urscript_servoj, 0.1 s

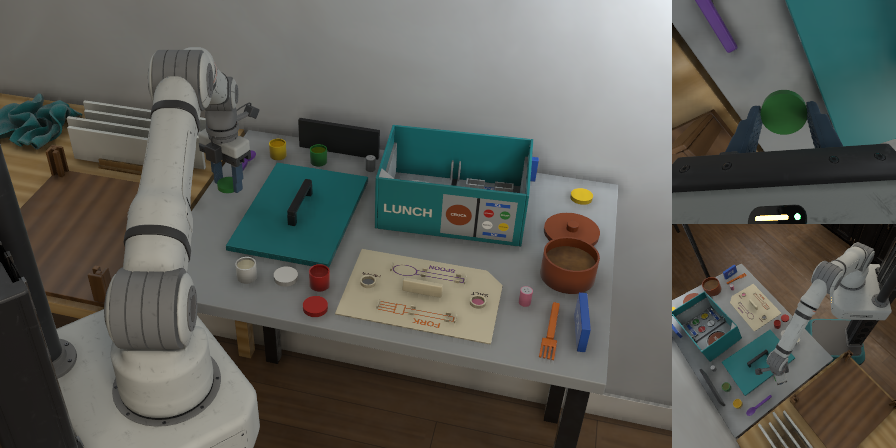R joints -54 60 68 0 52 35, 452 552 73, -1 0 -100, 33 -94 0, 48. Torso joints 562. Base. Camera -209 -890 1177, 43 66 -62, 83 -56 -1
servoj([-0.9508, 1.0528, 1.1932, 0.0062, 0.8997, 0.6101])
rq_move(144)
set_torso([0.562])
set_base([0.000, 0.000, 0.0000])

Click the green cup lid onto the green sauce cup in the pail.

servoj([-0.9501, 1.0539, 1.1914, 0.0070, 0.9009, 0.6089])
rq_move(166)
set_base([0.028, 0.000, 0.0000])
